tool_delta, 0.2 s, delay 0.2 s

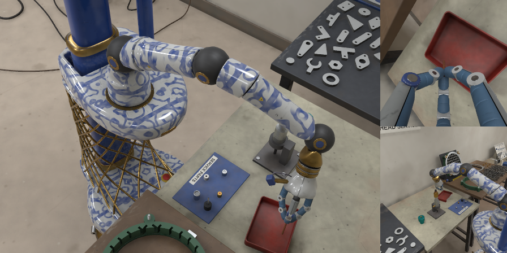R 294 1119 580, -19 89 -41, 36 45 81, 1, tips 0 -7 147, 8 4 147, -8 4 147. Base. Camera 1213, 2 78 62, 100 -2 0

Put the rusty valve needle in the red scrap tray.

R498500504500500500499t500504498i494497497m506497497 B500500500
